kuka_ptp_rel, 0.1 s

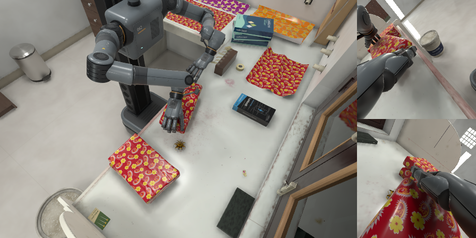R joints 93 73 -99 108 -123 97 -49, 536 -318 929, 16 -20 -97, 25 -94 24, 0, tips 66 95 80, 27 83 105, 6 85 111, -16 79 106. L joints 34 54 -34 128 90 -74 -31, 433 53 919, -1 -6 -100, 9 99 -6, 27, tips 58 -103 74, 33 -142 96, 6 -150 105, -22 -143 99. Torso joints 612. Camera 837 -724 1759, -32 45 -84, 81 58 0

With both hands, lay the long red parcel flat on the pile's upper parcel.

R: PTP_REL {A1 0.53, A2 3.08, A3 -0.11, A4 0.12, A5 -0.77, A6 -2.16, A7 -3.70}
R: SET_index({index_x 0.0, index_y -0.1, index_z -1.1})
L: PTP_REL {A1 1.91, A2 -1.96, A3 -1.93, A4 1.05, A5 -3.30, A6 0.43, A7 5.01}
L: GRIP(33.2)
L: SET_middle({middle_x 0.0, middle_y -1.7, middle_z -3.2})
L: SET_ring({ring_x -0.1, ring_y -0.5, ring_z -1.1})
